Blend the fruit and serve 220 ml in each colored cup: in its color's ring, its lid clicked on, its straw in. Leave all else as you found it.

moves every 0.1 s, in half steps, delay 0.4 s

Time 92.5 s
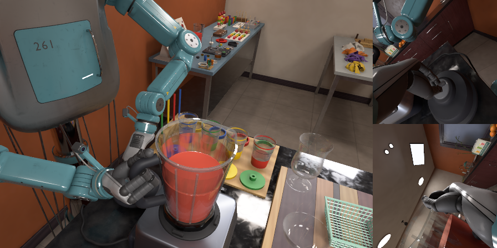C534 R490582340581447524522491403000t550555615i521540565m506540565e380593359 L466646392500600500526500596003t515463624i520445625m503445625e500572478

hold
L502504500t501483494i500512495m501505498
Lt500499500i500499500m500500501
Lt500501500m500499500
Lt500501500i499498500m500498500
Lt500501499i500498499m500498499
Lt500502500i500497500m500497500
Lt500508500i500490500m500491500
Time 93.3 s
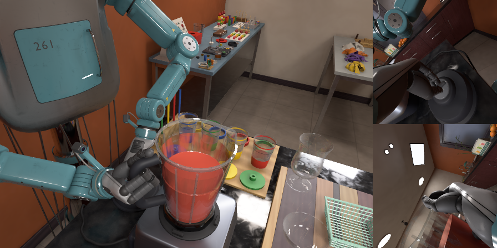C534 R490582340581447524522491403000t550555615i521540565m506540565e380593359 L466649392500600499526501596005t515465624i521445626m504445626e499574477

Lt500510500i500489500
Lt500510500i501489500m500493500
Lt500508501i501492500
hold
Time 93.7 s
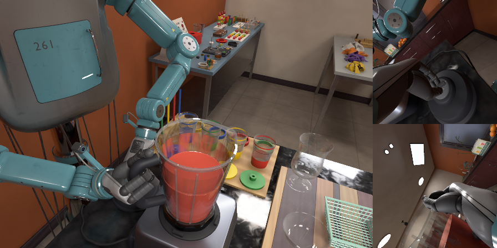C534 R490582340581446524522491403000t550555615i521540565m506540565e380593359 L466650392500600500526500596008t515465624i520443625m504443625e499574477

Lt500502501i500499501
Lt501492499i500505500m501502500
Lt502481495i499512497m501506498
L502504500t503472491i499517495m501509497
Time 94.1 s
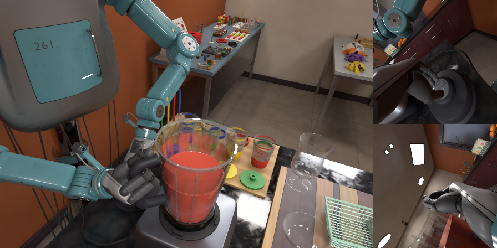C534 R490582340581446524522491403000t550555615i521540565m506540565e380593359 L466650392500600500527500596027t515474624i521431625m504435625e499575477

L502484498t502483494i500510497m500504498
L502446496t499512504i500487504m499486503
L504414498t499534506i501469504m499470504
L504396500t499543504i500465502m500465502
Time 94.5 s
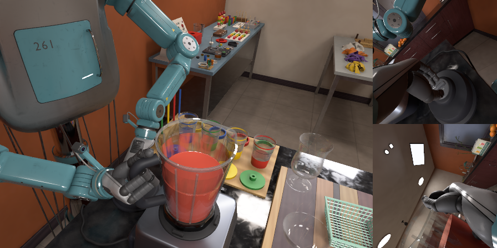C534 R490582340581446524522491403000t550555615i521540565m506540565e380593359 L466650392500600500526500596018t516468623i521435625m504436625e499574477

L510400505498494502500t500533501i500473499e529456515
L525416514496482504500t500520498i500487498m500486498
L540442521493472507500
L546470524491466507500
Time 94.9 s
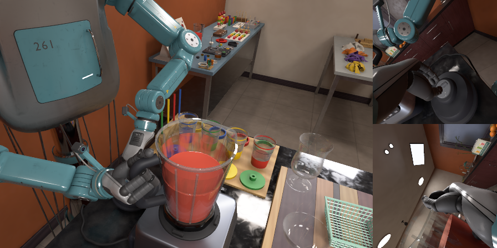C534 R490582340581446524522491403000t550555615i521540565m506540565e380593359 L466640392500600500526500596029t516470624i521427627m504427626e501571478

L548490526491464509500
L548500524489464509500
L548502524489464507500
L548502526491464507500
